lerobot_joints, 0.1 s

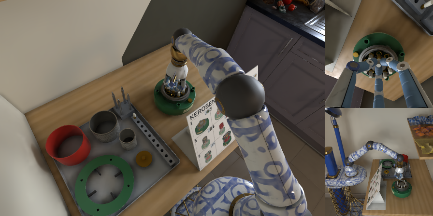R joints 0 47 -24 68 19 69 -29, 618 -133 1001, 0 0 -100, 100 8 0, 6, tips 0 -12 146, 10 5 146, -9 5 146. Torso joints 571. Base. Camera 264 264 1636, 39 -37 -84, -62 -78 5
{"j1.pos": 0.1, "j2.pos": 46.7, "j3.pos": -24.1, "j4.pos": 68.2, "j5.pos": 18.7, "j6.pos": 69.0, "j7.pos": -28.5, "grip.pos": 5, "thumb_x.pos": 0.0, "thumb_y.pos": -12.0, "thumb_z.pos": 145.6, "index_x.pos": 10.1, "index_y.pos": 5.4, "index_z.pos": 145.6, "middle_x.pos": -8.8, "middle_y.pos": 5.0, "middle_z.pos": 145.7, "t1.pos": 571.0, "forward.pos": 0.0, "left.pos": 0.0, "turn_left.pos": 0.0}

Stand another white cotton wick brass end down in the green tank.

{"j1.pos": -0.3, "j2.pos": 47.4, "j3.pos": -24.3, "j4.pos": 67.9, "j5.pos": 18.2, "j6.pos": 69.2, "j7.pos": -28.0, "grip.pos": 0, "thumb_x.pos": 0.0, "thumb_y.pos": -3.8, "thumb_z.pos": 141.4, "index_x.pos": -1.0, "index_y.pos": -0.8, "index_z.pos": 138.5, "middle_x.pos": 2.6, "middle_y.pos": -1.9, "middle_z.pos": 138.6, "t1.pos": 571.0, "forward.pos": 0.0, "left.pos": 0.0, "turn_left.pos": 0.0}
